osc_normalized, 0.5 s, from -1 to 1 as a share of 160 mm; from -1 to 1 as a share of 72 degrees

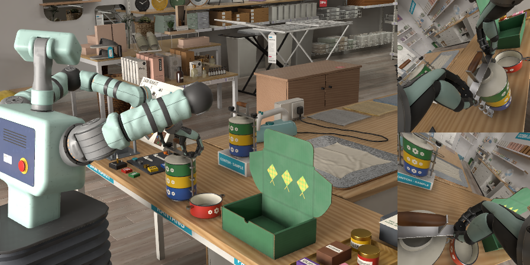R 502 -175 187, 16 15 -98, 69 -73 0, 19, tips 12 24 104, 18 55 105, 4 55 105. L 527 -34 186, -14 -15 -98, -74 67 1, 18, tips 15 -24 104, 18 -54 105, 3 -55 105. Base. Camera -775 -1477 812, 68 67 -29, 69 -72 -4

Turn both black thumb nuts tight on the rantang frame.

[0.001, 0.000, 0.003, -0.001, 0.002, -0.102, 0.44, -0.014, -0.080, 0.021, 0.004, 0.060, 0.015, -0.001, 0.028, 0.007, -0.002, 0.003, -0.004, 0.000, 0.002, -0.103, 0.45, 0.022, 0.081, 0.022, 0.004, -0.055, 0.014, -0.002, -0.038, 0.008, 0.000, 0.000, 0.000]
